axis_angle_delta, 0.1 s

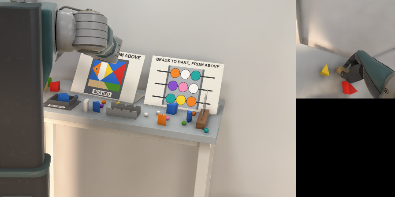R 698 46 40, -1 1 -100, 65 76 0, 3, tips 15 32 124, 16 57 125, 6 44 72, -10 40 64, -21 40 57. Base. Camera -1081 -189 606, 94 -12 -33, -11 -99 6

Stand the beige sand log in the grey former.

position: 0.0 0.0 0.3; gripper: 0.0; thumb: 0.1 1.1 -0.3; index: 0.1 -1.0 -0.4; middle: 0.0 0.0 -0.3; ring: 0.0 0.0 -0.3; little: 0.1 0.0 -0.2
